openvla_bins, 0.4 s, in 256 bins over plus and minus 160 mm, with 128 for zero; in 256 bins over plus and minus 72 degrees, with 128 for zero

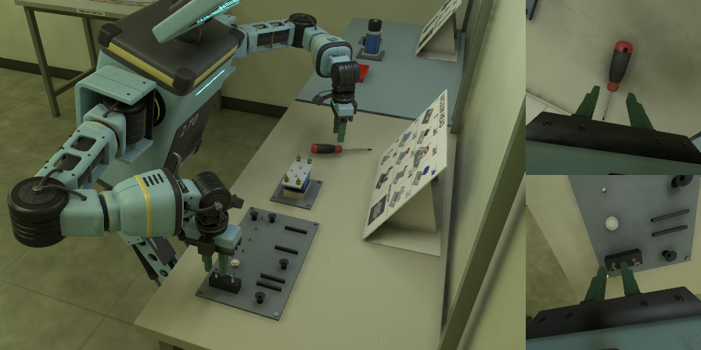R -105 208 1090, 0 82 58, 93 21 -30, 26. L 245 -133 1570, -1 82 57, -10 -57 82, 48. Base. Camera 856, 1 -82 -57

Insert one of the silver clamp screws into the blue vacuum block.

128 128 128 128 128 128 0 128 128 128 128 128 128 112 128 128 128
